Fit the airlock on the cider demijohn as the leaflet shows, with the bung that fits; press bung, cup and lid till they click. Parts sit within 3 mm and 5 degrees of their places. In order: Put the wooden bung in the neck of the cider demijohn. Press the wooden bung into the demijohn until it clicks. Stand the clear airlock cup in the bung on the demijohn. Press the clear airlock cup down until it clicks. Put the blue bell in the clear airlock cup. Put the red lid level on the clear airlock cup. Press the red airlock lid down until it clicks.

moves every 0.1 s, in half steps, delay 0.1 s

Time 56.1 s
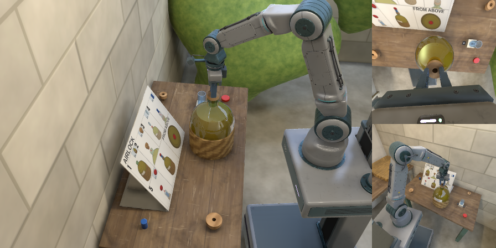C544 R522741539500600500497500600025e586638498

R489468553
R485480587502500501508
R479518605
R479546605500500500505
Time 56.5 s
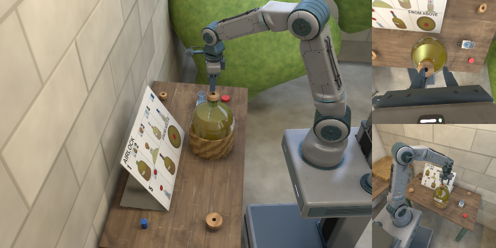C544 R519738552500600500497500600045e580642504

R482562598
R482568595502500501505
R481572592
R483572590501500498504
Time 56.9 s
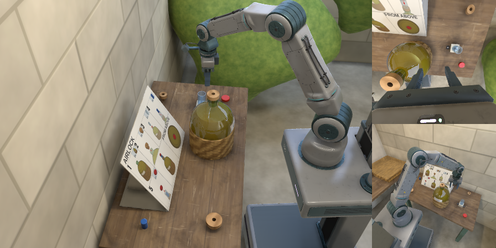C544 R516749570500600500497500600055e571649514

R483572590
R481574589502500501505
R483578583
R486584573
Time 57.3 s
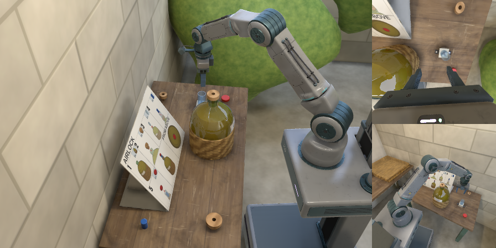C544 R512766591500600500497500600064e560668532

R489586547
R494582521e476554524
R498550503
R500520500
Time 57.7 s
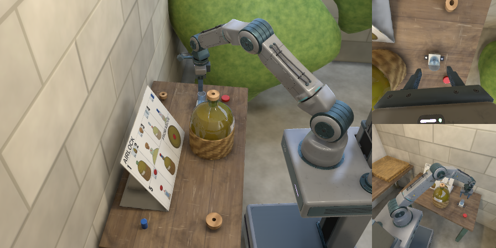C544 R510783599500600500497500600064e556679538

hold
hold
R508524499500500500493
R516548499500500500486
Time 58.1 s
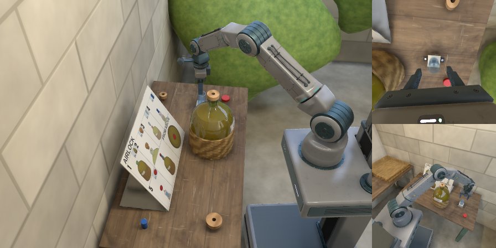C544 R510784599500600500497500600064e556679538

R514560498
R504552501
R501532498
hold
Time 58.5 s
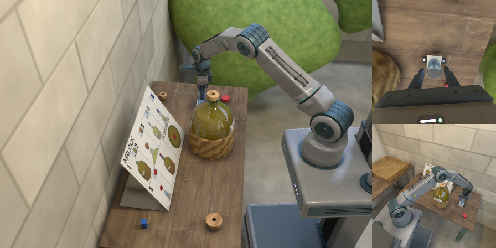C544 R512794599500600500497500600050e555684541

R500500500
R500500500500500500485
hold
hold
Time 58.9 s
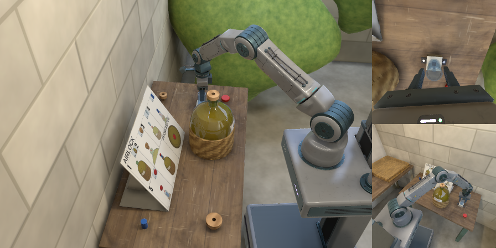C544 R512796599500600500497500600038e554685541

hold
R500494500500500500496
R500466500
R500434500
R501408493
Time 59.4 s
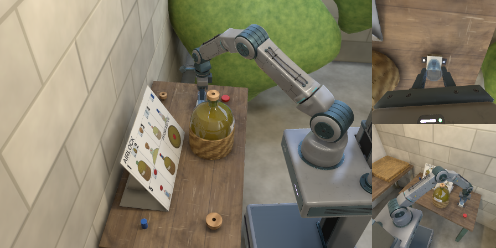C544 R512791599500600500497500600038e556681540

R502398484
R505396468
R508400453
R510406445
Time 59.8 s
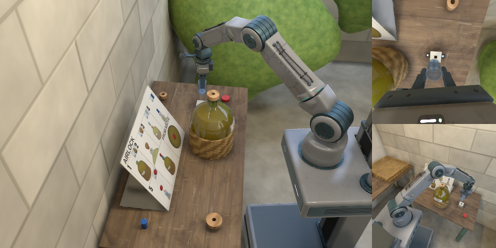C544 R513771594500600500497500600038e561667531

R510408442
R510408439
R510408439
R510408439
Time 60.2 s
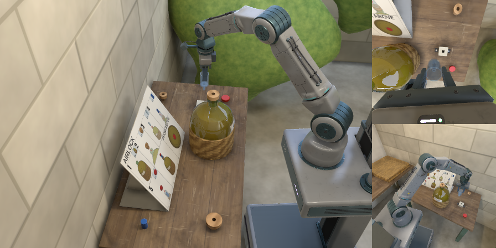C544 R515754584500600501497499600038e567657523

R508410441
R510410439
R511412437
R513420429
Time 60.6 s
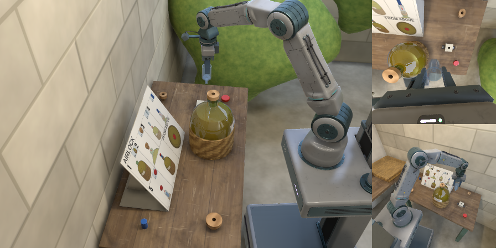C544 R517735571500600501497499600038e576646512

R513430419
R513446409
R515464403
R514482410
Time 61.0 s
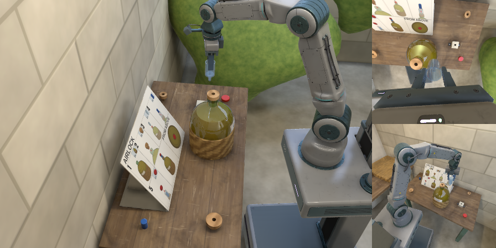C544 R520719552500600501497499600038e590637499

R512494426
R506500457
hold
hold
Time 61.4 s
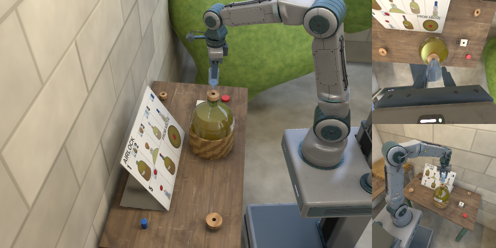C544 R522718539500600501497499600038e595635495

hold
R500518500
R499534502
R499538502
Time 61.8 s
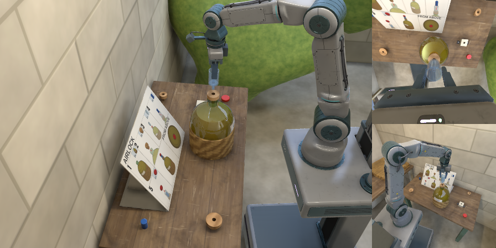C544 R522719539500600501497499600038e594635495

R502526501
R502514501
hold
hold
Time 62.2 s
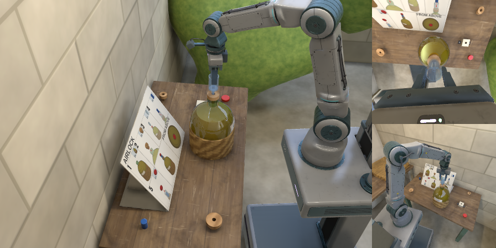C544 R522725540500600501497499600038e593636496

hold
R500512500
R498524499
R498532499
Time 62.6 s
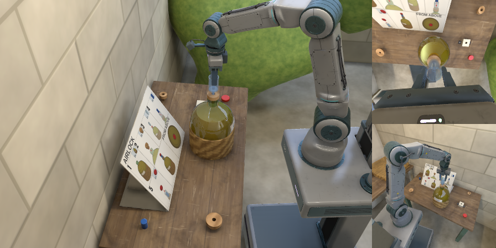C544 R522727540500600501497499600038e592636496

R500528500499500502510
R500518500
hold
hold
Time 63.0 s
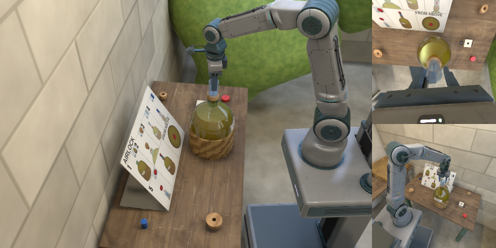C544 R521731540500600500497500600048e590637497

R500496500
R502476501
R501456498
R501462498
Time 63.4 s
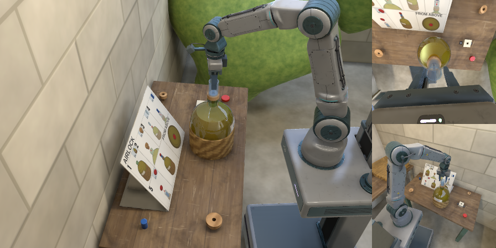C544 R521728540500600500497500600048e591636497

hold
hold
R500502500498500499478
hold
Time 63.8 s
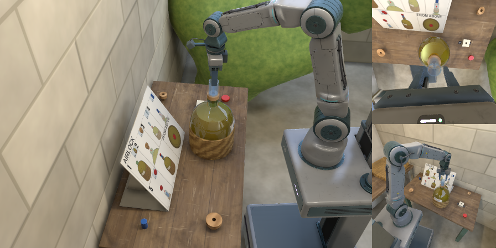C544 R521725540500600500497500600048e593636496

R500500500500500500500
hold
R500500500
R500510500
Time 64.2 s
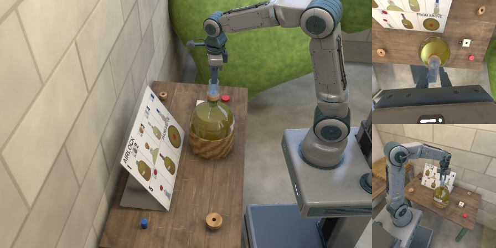C544 R522725540500600500497500600026e593636496

R500518500
R500520500
R500522500
R500528500
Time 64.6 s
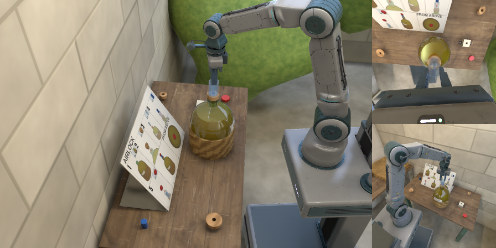C544 R522726540499600500497500600026e592636496

R500532500
hold
hold
R498500496
R491470488500498497504
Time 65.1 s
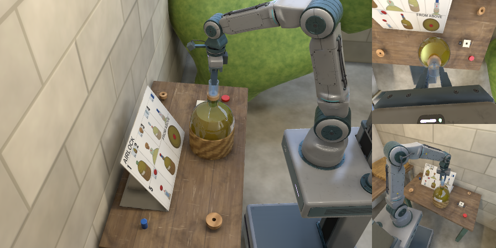C544 R522726540499600500497500600026e592636496

R473462456500490500500
R455476424500482500504
R443512407500478500500
R443538407500478500503
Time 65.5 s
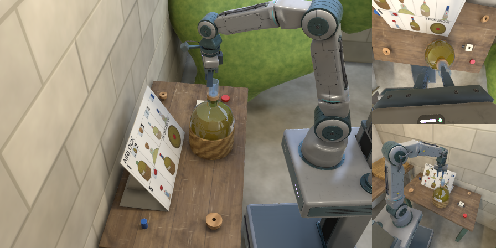C544 R515722529500600500489500599034e592636494

R452550409500478500500
R455556412500478500503
R454560413500480500500
R454560413500482500500e450518473
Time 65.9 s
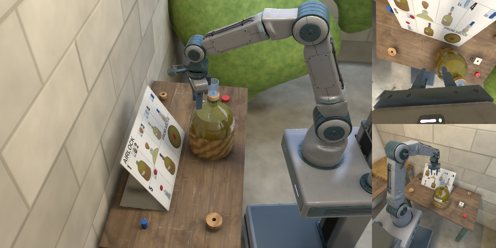C544 R503734508500600500471500596040e582639490

R455560412499480502500
R455562412499478502503
R457562416500476500500
R455562414500474500500
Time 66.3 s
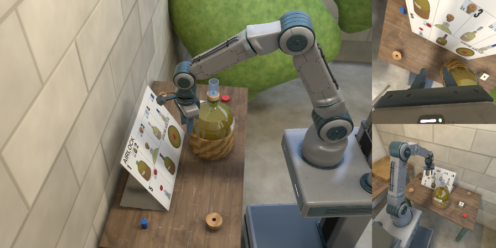C544 R494747490500600500457500590043e571644485

R456562413500474500500
R456562413499476502500
R456562413499478502500
R455562414502478501503
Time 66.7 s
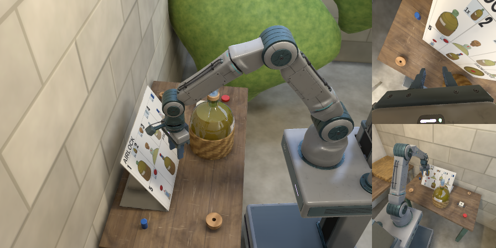C544 R486758474500600500444500583043e562651481

R455562414502478501500
R456562413499478502500
R455562414499478502500
R455562414500476500500
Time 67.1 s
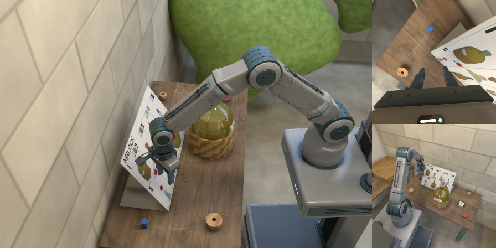C544 R477771456500600500431500573046e550662473

R453562418500472500500
R452562425499470502503
R444568439499478502500
R437572451499488502500
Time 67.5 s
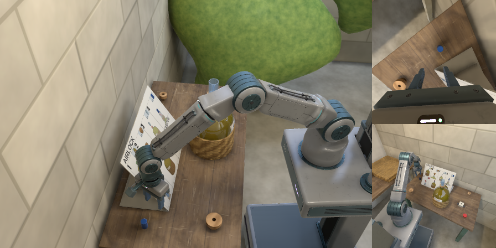C544 R465786438500600500418500557049e538683463

R435572472500494500500
R441560495
R464536505
R486512505
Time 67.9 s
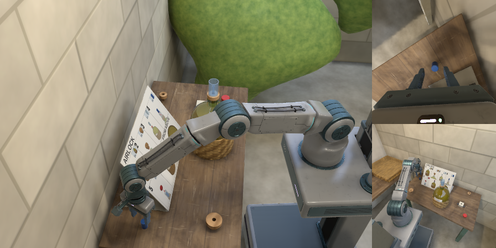C544 R455798435501600500416501555049e531700461

hold
hold
R511516509500500500495
R521532516500500500485
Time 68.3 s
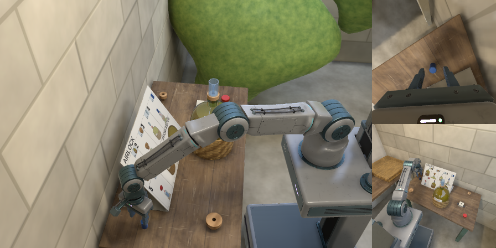C544 R454798435500600500416500555049e530703461

R519542515
R509540507
R504526501
R500508500
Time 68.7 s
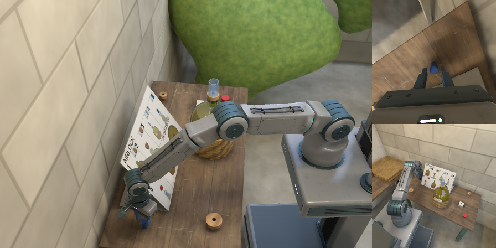C544 R457807437500600500416500555034e530703462

hold
R500500500500500500487
hold
hold
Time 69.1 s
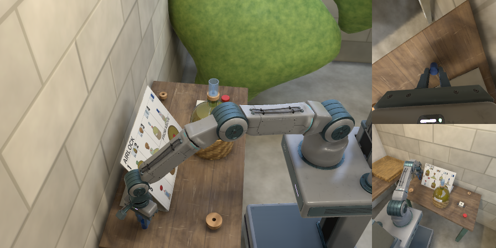C544 R457807437500600500416500555023e530704462

R500500500500500500496
R503496500
R521472496
R542444495500502500500
R555420507500504500500
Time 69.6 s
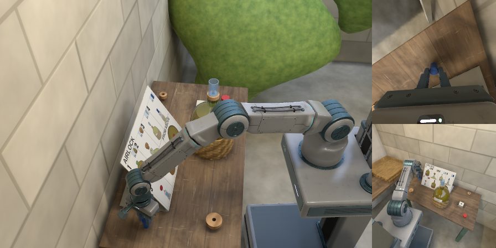C544 R460803437500600500417500555023e531701462

R559414528500506500500
R553418546500516500500
R549424558500526500500
R543428569501530498500
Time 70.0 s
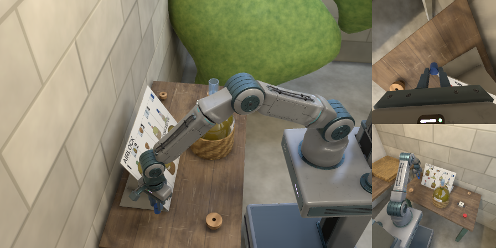C544 R471787443499600500421500562023e539679465

R540426579501528498500
R539426584498524499500
R539428584498524499500
R540430582501524498500
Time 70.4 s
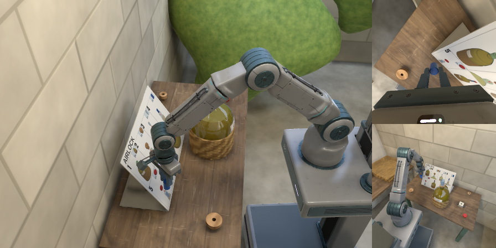C544 R480771459499600499434500575023e549663473

R540430582501524498500
R539428581500522500500
R537428582500522500500
R540428582501522498500
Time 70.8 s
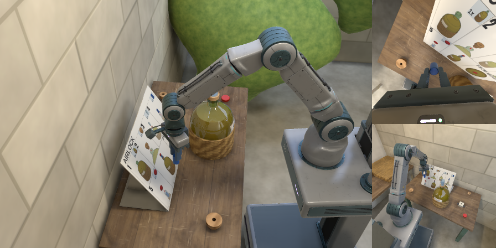C544 R488757476499600500448500585023e561651480

R539428581501524498500
R540428582500526500500
R540430582498528499500
R540430582498526499500
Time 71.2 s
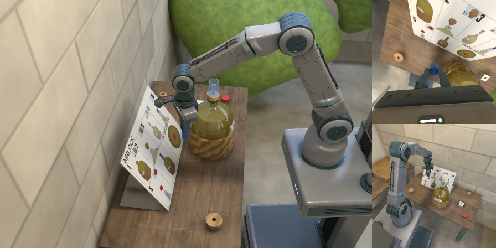C544 R496742493499600500464500593023e573643486

R539430581500524500500
R542432583500522500500
R544432583501518498500
R544436583501520498500
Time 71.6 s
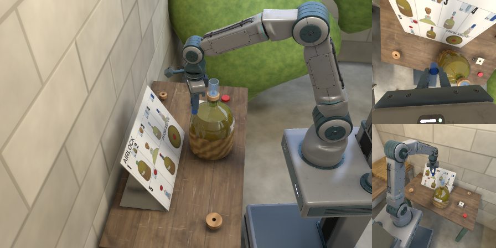C544 R504727510499600500480500598023e584638490

R546440584500522500500
R550448589500520500500
R551460591500516500500
R547478582
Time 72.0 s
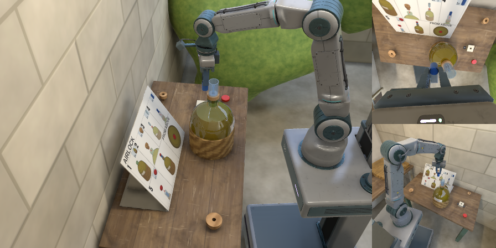C544 R514715528500600500494500600023e593635493

R541492568
R525500540
R509502515
hold
